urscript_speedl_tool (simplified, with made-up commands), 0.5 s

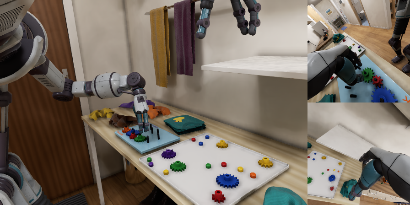R 182 -7 608, 0 100 0, 92 0 38, 119, tips 21 -14 152, 30 130 154, 6 130 155. L -96 430 1098, 0 100 -2, -31 2 95, 29, tips 21 -34 153, 34 -84 155, 9 -82 154. Camera 518, -2 26 96, 100 8 0

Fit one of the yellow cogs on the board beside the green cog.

right: speedl(in_tool([0.000, 0.000, 0.000, 0.00, 0.00, 0.00]), a=5)
right: rq_move(0)
right: set_thumb([0.000, 0.000, 0.000])
right: set_index([0.000, 0.000, 0.000])
right: set_middle([0.000, 0.000, 0.000])
left: speedl(in_tool([-0.200, -0.126, 0.007, 0.00, -0.01, -0.06]), a=5)
left: rq_move(193)
left: set_thumb([0.000, 0.000, 0.000])
left: set_index([0.000, 0.000, 0.000])
left: set_middle([0.000, -0.001, 0.002])
